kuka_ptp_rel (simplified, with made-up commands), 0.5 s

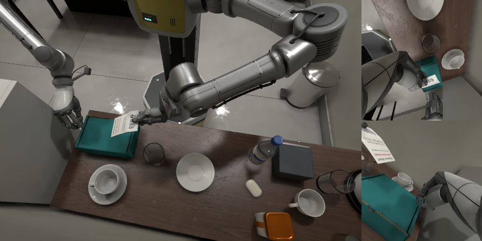R joints 96 69 -103 121 -158 38 -81, 637 -157 126, 35 22 -91, 86 30 41, 0, tips 18 46 134, 25 57 135, 6 54 135, -11 55 131. L joints 94 71 -96 112 -73 34 -10, 589 81 203, 45 -85 -26, 12 -23 97, 0, tips 17 -42 134, 24 -53 135, 7 -56 135, -12 -52 132. Torso joints 643. Base. Camera 808 317 801, -39 -15 -91, -29 96 -3

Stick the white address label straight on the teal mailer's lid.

R: PTP_REL {A1 -0.01, A2 0.05, A3 0.03, A4 0.11, A5 -0.04, A6 0.07, A7 0.02}
R: GRIP(0.1)
L: PTP_REL {A1 -2.57, A2 -14.17, A3 0.93, A4 -10.14, A5 -0.15, A6 -0.86, A7 -3.07}
